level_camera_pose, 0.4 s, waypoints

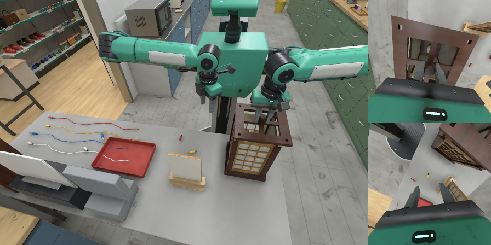R 59 488 543, 0 100 0, 49 0 -87, 53. L 255 489 451, 0 100 -1, -98 0 21, 27. Base. Camera 819, -6 73 68, 100 8 0
R515622386500600500549500413053 L564622363500600499402500521027 B500500500

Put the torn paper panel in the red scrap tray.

R538623384500600500517500401048 L581619340500600499402500521000
